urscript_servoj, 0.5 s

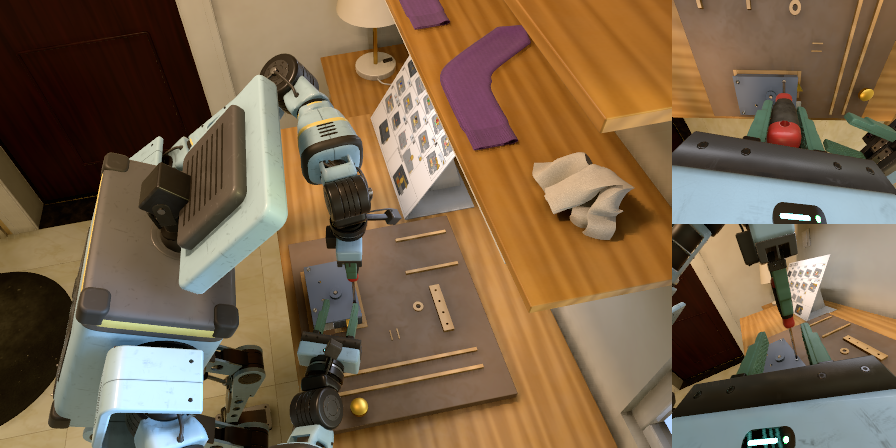R joints 93 71 -78 144 -143 2 -143, 388 -79 206, 33 94 -6, 94 -33 0, 46. L joints 152 15 -103 102 120 -81 71, 426 13 215, -1 1 -100, -17 -98 0, 33. Torso joints 359. Base. Camera 370 -632 1152, 3 63 -78, 99 -14 -7
servoj([1.6264, 1.2403, -1.3653, 2.5078, -2.4971, 0.0404, -2.5008]) # right
rq_move(148) # right
servoj([2.6597, 0.2632, -1.7934, 1.7868, 2.0930, -1.4158, 1.2436]) # left
rq_move(179) # left
set_torso([0.359])
set_base([0.000, 0.000, 0.0000])

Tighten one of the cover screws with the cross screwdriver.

servoj([1.6295, 1.2391, -1.3669, 2.5068, -2.4960, 0.0411, -2.5003]) # right
servoj([2.7267, 0.2533, -1.8802, 1.8041, 2.1452, -1.3295, 1.8751]) # left
rq_move(208) # left
